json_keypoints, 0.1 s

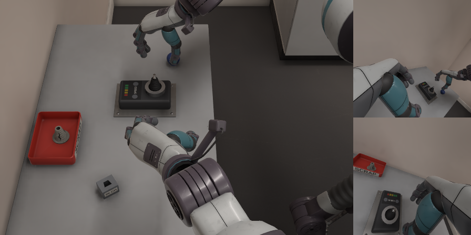R 519 -429 146, 0 1 -100, 84 -55 0, 67, tips 21 14 153, 30 101 155, 6 102 154. L 553 -36 305, -38 -66 -64, -87 50 0, 60, tips 22 -18 153, 30 -98 154, 6 -98 154. Camera 639 527 1050, -11 -62 -78, -98 18 0
{"right": {"points": [518.8, -430.7, 266.0, 483.0, -405.2, 146.2, 555.7, -452.7, 145.9], "thumb": [21.5, 14.1, 153.2], "index": [29.9, 101.0, 154.7], "middle": [5.7, 101.6, 154.2]}, "left": {"points": [598.7, 43.2, 382.2, 518.0, -16.7, 305.4, 587.5, -56.3, 305.0], "thumb": [21.6, -17.7, 152.9], "index": [30.0, -98.2, 154.3], "middle": [6.2, -98.1, 154.3]}}

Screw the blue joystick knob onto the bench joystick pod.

{"right": {"points": [509.4, -446.3, 263.3, 472.7, -422.7, 143.4, 546.8, -468.4, 143.3], "thumb": [21.7, 13.9, 153.2], "index": [30.5, 100.9, 154.8], "middle": [5.8, 101.0, 154.1]}, "left": {"points": [599.1, 43.6, 381.8, 518.2, -16.2, 305.1, 587.9, -56.0, 304.7], "thumb": [21.6, -17.0, 153.0]}}
